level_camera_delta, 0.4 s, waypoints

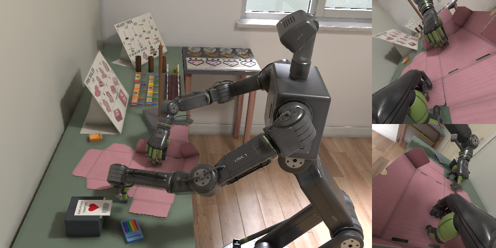R -65 958 1395, 0 100 0, -39 0 -92, 25, tips 16 27 124, 21 66 125, 4 68 125, -12 70 122, -28 72 109. L -184 975 1194, 0 99 13, 7 13 -99, 30, tips 15 -15 107, 16 -77 108, 6 -44 74, -10 -40 66, -21 -39 59. Base. Camera 1755, 2 49 87, 100 -4 0

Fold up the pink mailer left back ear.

R502513499500500499503t499498501i500503501m500500501r500500500l500500500 L501499507501500500499t501498500i500500499m500500501r500500500l500500500 B500500500
